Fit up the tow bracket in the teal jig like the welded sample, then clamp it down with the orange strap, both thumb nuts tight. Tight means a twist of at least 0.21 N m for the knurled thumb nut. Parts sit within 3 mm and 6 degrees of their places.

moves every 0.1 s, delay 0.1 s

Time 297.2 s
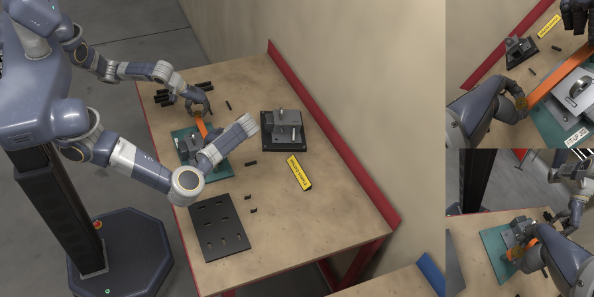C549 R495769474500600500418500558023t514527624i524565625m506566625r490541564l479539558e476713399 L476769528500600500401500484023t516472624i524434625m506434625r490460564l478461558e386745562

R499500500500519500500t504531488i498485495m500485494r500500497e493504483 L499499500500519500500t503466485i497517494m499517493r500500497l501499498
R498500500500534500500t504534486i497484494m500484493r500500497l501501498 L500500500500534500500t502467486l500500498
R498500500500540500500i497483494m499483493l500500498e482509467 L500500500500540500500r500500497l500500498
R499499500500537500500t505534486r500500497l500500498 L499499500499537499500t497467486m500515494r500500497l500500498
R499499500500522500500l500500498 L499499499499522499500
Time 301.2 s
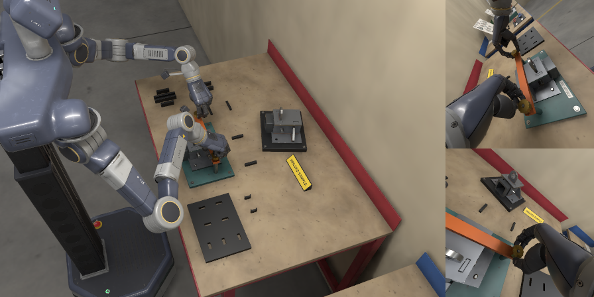C549 R495769474500600500598500519021t512528624i525564625m507564625r490543556l478542551e459734390 L477769526502600499451502587000t503446616i523442626m502442626r490457556l478458551e394728576

R498499500499509500500
Lm503519490
hold
R498499500500503500500
R498499500499516500500e504501516
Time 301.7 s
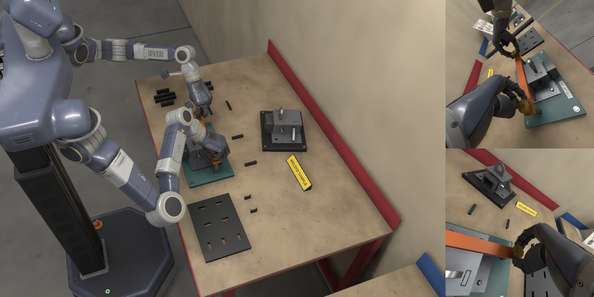C549 R495769474500600500600500505022t513528624i523565625m507565625r490543556l478542551e460736396 L477768526502600499451502587000t502446616i526444626m501442626r490457556l478458551e394728576

R498499500499529500500
R498499501500523500500
R498499503t514536484m499488494 Lt516484492
hold
hold
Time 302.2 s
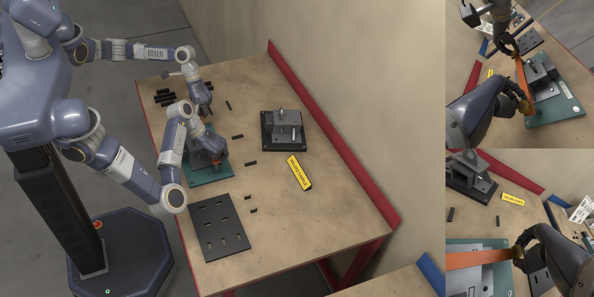C549 R495769473500600500597500475021t512528624i522565625m507562624r490543556l478542551e461738404 L477768526502600499451502587000t502446616i526445625m501442626r490457556l478458551e394728576

Rt510521494i499489497m499493497
Rt501502500i500499500m500499500
Rt500499500i500501500m500501500
Rt501498500i499503500m500503500
Rt501497500i499504500m500504500
Rt502493500i500507500m500508500r500499502l500499501
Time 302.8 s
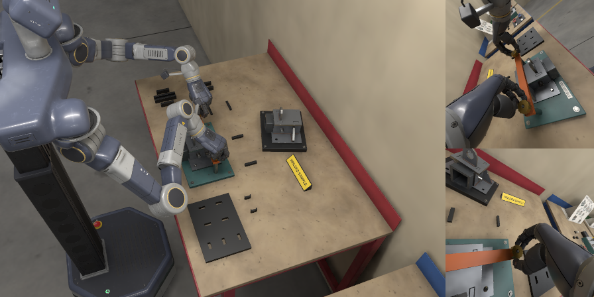C549 R495769473500600500597500475027t511524624i522568625m507566624r490543556l478542551e461738405 L477768526502600499451502587000t502446616i526445625m501442626r490457556l478458551e394728576

Rt503491499i501508500m500511500r500499504
Rt503495500i501505500m500508501l501498505
Rr500499506l501499504
Ri501500500
R498499501500490500500t501501500r500499505l500500502
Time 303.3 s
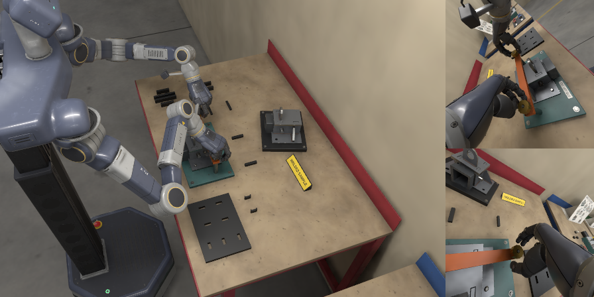C549 R495769473500600500597500475043t514517624i523575625m507576625r490541562l479540556e461738405 L477768526502600499451502587000t502446616i526445625m501442626r490457556l478458551e394728576

R498499501500470500500r500500502e498492469
R499499501500454500500r500500502l500500502
R498499501500449500500e493482451
R497499501501449500500l500500502
R498499501501450500500e500469463
